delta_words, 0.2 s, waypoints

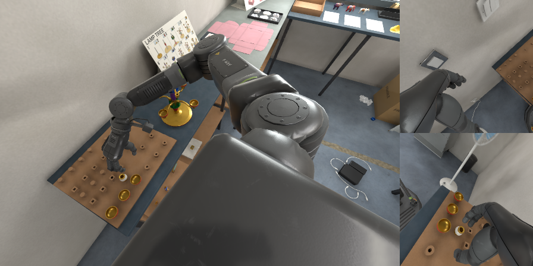R -269 568 245, 0 100 0, -49 0 -87, 54, tips 14 12 124, 24 81 125, 7 81 125, -10 40 66, -21 39 59. L -509 158 -8, 21 97 -15, 79 -26 -56, 96, tips 15 12 123, 21 -106 124, 4 -106 125, -13 -107 122, -28 -104 102. Base. Head -55 57. Camera 698, 0 84 54, 100 0 0

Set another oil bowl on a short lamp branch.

R left 4 down 36 near 38 ccw 2 close 1t500500500i500499500m499500500l500500500 L near 1 tipleft 1 B500500500
